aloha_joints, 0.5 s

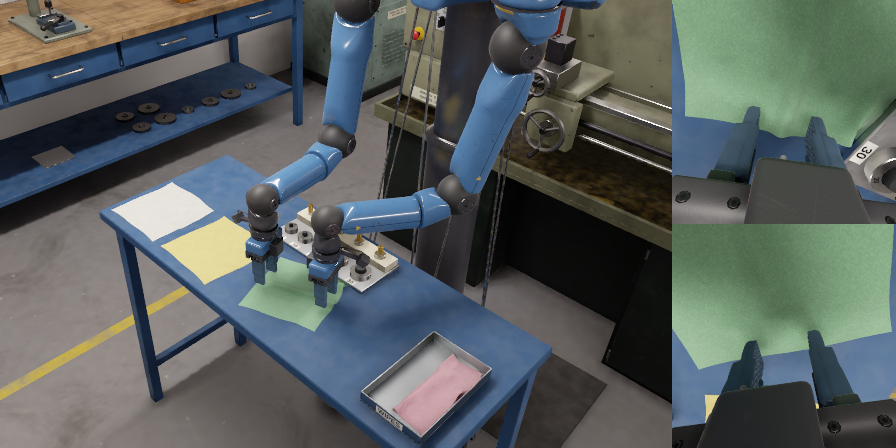R joints -8 6 91 0 -95 -95, 502 -161 31, 0 0 -100, 98 22 0, 44. L joints -31 9 87 -1 -95 -44, 460 5 30, -1 0 -100, -97 -25 1, 44. Torso joints 796. Base. Camera 1381 792 1141, -62 -51 -59, -65 76 3
[-0.540, 0.149, 1.524, -0.011, -1.656, -0.777, 0.47, -0.140, 0.110, 1.580, -0.006, -1.666, -1.650, 0.47, 0.796, 0.000, 0.000, 0.000]

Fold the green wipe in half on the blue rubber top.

[-0.541, 0.145, 1.497, -0.014, -1.619, -0.773, 0.47, -0.154, 0.114, 1.540, -0.006, -1.631, -1.670, 0.47, 0.796, 0.000, 0.000, 0.000]
